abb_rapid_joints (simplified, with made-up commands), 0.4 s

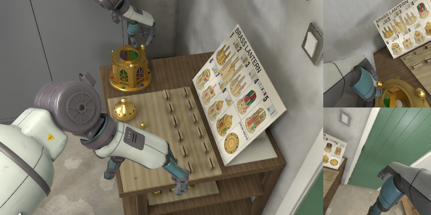R joints 79 97 -54 132 67 -81 64, 491 -488 429, 0 -1 -100, 90 -44 0, 119, tips 21 -14 152, 30 130 154, 6 130 155. L joints 100 56 -110 107 44 -52 73, 707 255 143, -1 -1 -100, -100 -1 1, 11, tips 21 -36 153, 23 -80 154, 9 -55 93. Torso joints 543. Base. Camera 382 -878 1109, 22 62 -75, 95 -32 2
T_ROB_R: MoveAbsJ [79.1,96.7,-53.7,132.3,67.4,-81.1,63.7], v10, fine, tool0;
T_ROB_R: g_MoveTo 119.0;
T_ROB_R: Set_thumb [21.3,-13.6,151.9];
T_ROB_R: Set_index [29.9,129.6,153.6];
T_ROB_R: Set_middle [5.8,130.3,154.5];
T_ROB_L: MoveAbsJ [99.6,55.8,-109.7,107.5,44.1,-52.0,73.2], v10, fine, tool0;
T_ROB_L: g_MoveTo 10.5;
T_ROB_L: Set_thumb [20.7,-36.3,152.9];
T_ROB_L: Set_index [23.2,-79.8,154.4];
T_ROB_L: Set_middle [8.9,-54.7,93.1];
Set_torso [542.8];
Set_base [0.0,0.0,0.0];

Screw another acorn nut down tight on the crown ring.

T_ROB_R: MoveAbsJ [79.1,96.6,-53.6,132.3,67.4,-81.1,63.7], v10, fine, tool0;
T_ROB_R: Set_thumb [21.2,-13.5,151.9];
T_ROB_R: Set_middle [5.7,130.2,154.5];
T_ROB_L: MoveAbsJ [95.6,46.4,-104.3,105.2,44.8,-86.4,114.7], v100, fine, tool0;
T_ROB_L: g_MoveTo 10.7;
T_ROB_L: Set_thumb [21.3,-36.8,152.6];
T_ROB_L: Set_index [22.8,-79.8,154.4];
T_ROB_L: Set_middle [8.9,-54.8,93.1];
Set_base [0.0,-0.1,0.0];
